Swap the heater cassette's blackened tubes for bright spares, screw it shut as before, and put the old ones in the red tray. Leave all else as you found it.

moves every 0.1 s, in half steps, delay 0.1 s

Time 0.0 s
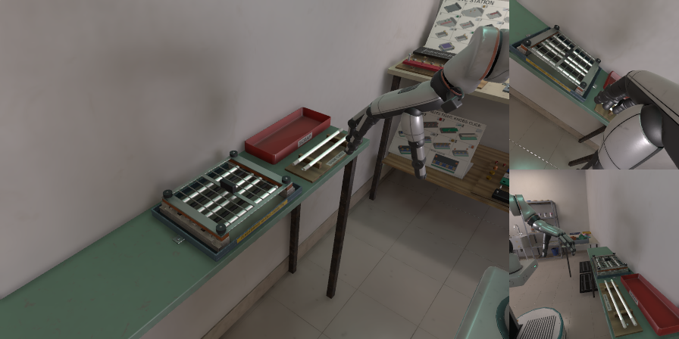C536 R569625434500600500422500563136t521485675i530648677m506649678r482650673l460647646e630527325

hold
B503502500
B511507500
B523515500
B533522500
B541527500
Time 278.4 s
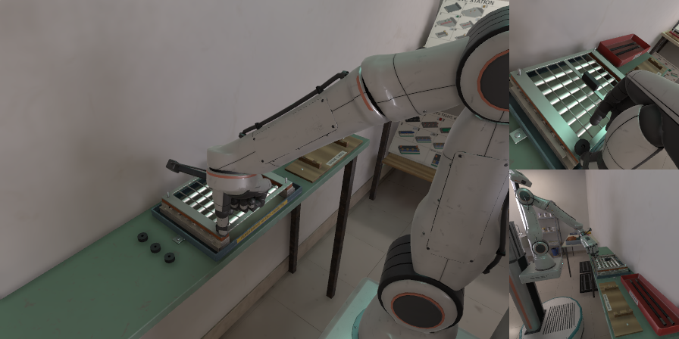C536 R479659426480598505528501596032t513527677i522598678m509562605r486557594l470556584e565540353

R481500496t510511499
R512500463t505509498
R537498461t500502500
R556498496t497499500
R545500522t497497501
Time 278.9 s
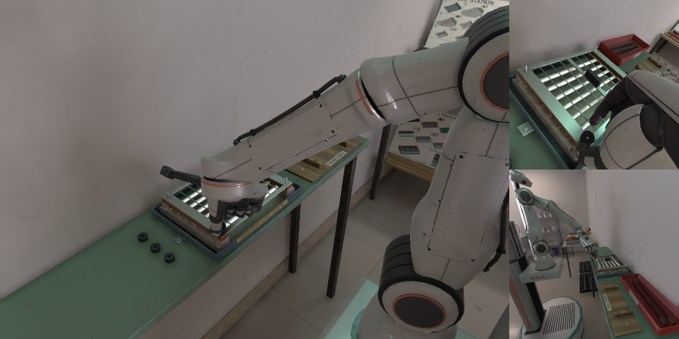C536 R479659422480598507529499596022t524537676i522598678m509562605r486557594l469556585e566540353

R510500522
R476500516t499499500
R460500513
R455500513t505502500
R458500512t509507500
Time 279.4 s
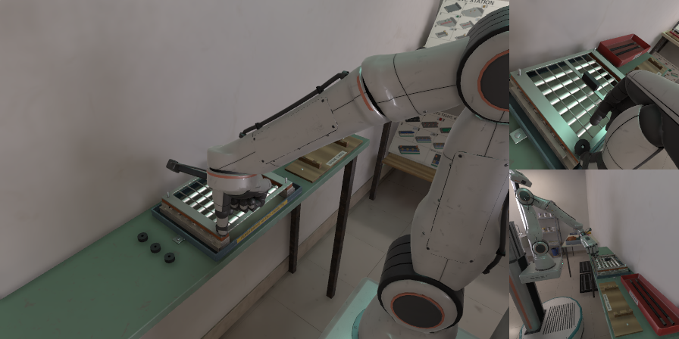C536 R479659426480598505528501596032t513527677i522598678m509562605r486557594l469556585e565540353

R480502495t510511500
R510500464t506510499
R538498462t501502500
R558498497t498499500
R543500521t497498500
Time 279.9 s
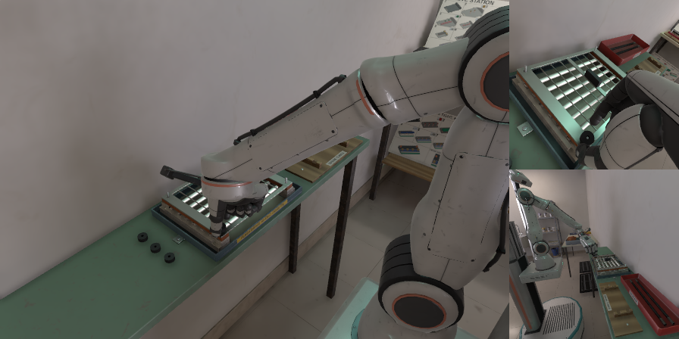C536 R480659422480598507529499596022t524537677i522598678m509562605r486557594l469556585e566540353

R508500521
R476500516t499499500
R460500513
R455500513t505502500
R460502513t509507500
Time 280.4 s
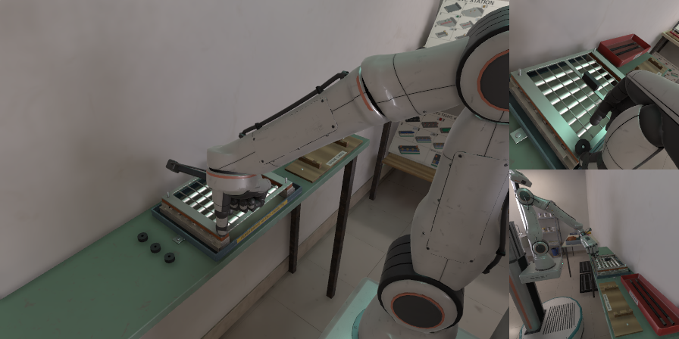C536 R478659426480598505528501596032t514527677i522598678m509562605r486557594l469556585e565540353

R481502496t508511499
R511500462t504509499
R537498461t500502500
R557498498t498499500
R545500522t498498500
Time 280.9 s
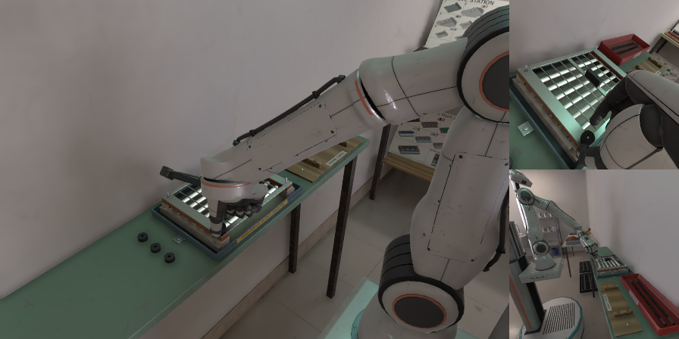C536 R479659422480598507529499596022t523537677i522598678m509562605r486557594l469556585e565540353

R508500521
R476500516
R460500513
R455500513
R457500514t510506500
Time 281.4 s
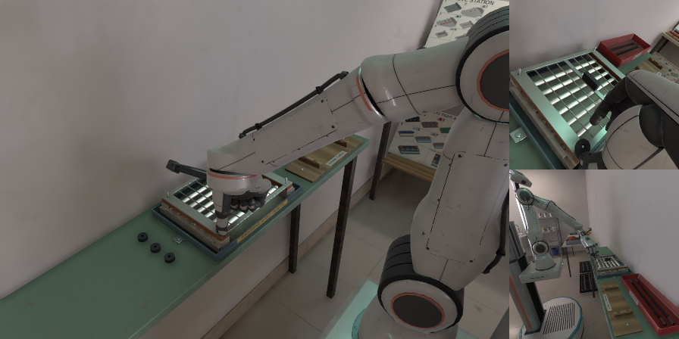C536 R479659426480598505528501596031t514527677i522598678m509562605r486557594l469556585e565540353

R479500497t509511500
R511500462t505509500
R539498461t500502500
R558498497t498499500
R544500524t497498500
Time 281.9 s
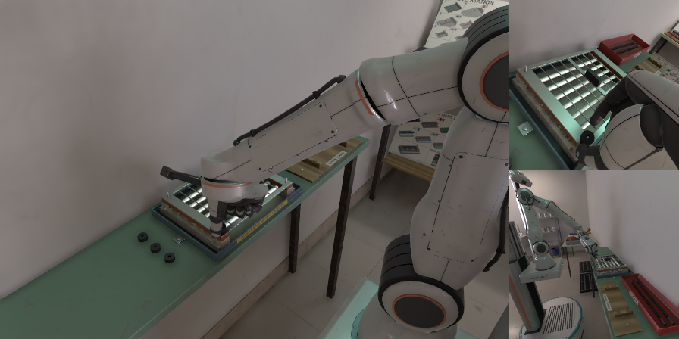C536 R480659422480598507529499596022t524537677i522598678m509562605r486557594l469556585e566540353

R507500523
R476500514t499499500
R460500513
R455500513t506501500
R457502514t510506500
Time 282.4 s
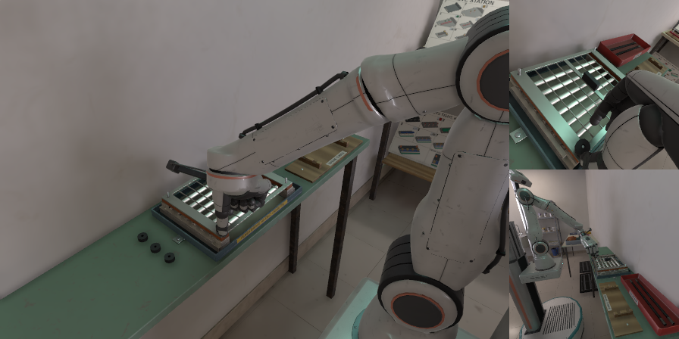C536 R479659426480598505528501596032t513527677i522598678m509562605r486557594l469556585e565540353

R479500497t510511499
R511500462t505509499
R523498453t500502500
R515498474t497499500
Rt497498500
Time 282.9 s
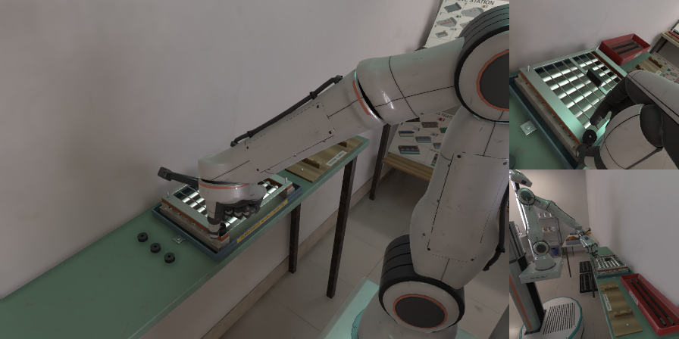C536 R477659421479598507529499596022t524537677i522598678m509562605r486557594l469556585e565540353

hold
hold
hold
R528500516
R550500529
